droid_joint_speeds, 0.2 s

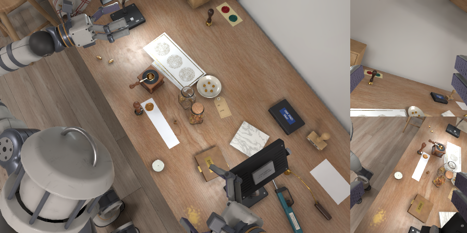R joints 141 55 98 97 147 83 -65, 360 -112 1058, -13 74 -66, 88 39 26, 120. L joints 142 113 81 131 64 17 53, 445 400 1048, 98 -19 6, -19 -88 43, 120. Torso joints 364. Camera 291 -118 1707, 17 27 -95, 85 -53 0

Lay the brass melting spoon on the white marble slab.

[-0.02, 0.00, -0.01, 0.01, 0.00, -0.01, -0.01, 0.00, 0.18, 0.11, -0.33, 0.17, 1.07, 0.93, -0.93, 0.00, 0.005]
